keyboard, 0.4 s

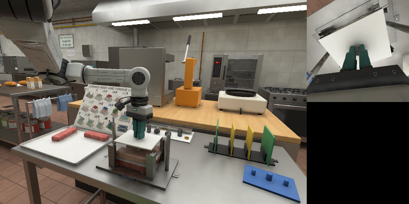R -49 265 578, 0 100 0, -81 0 58, 13. Base. Camera 400, 1 22 98, 100 -3 0

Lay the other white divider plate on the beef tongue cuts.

> f18 s1 x13
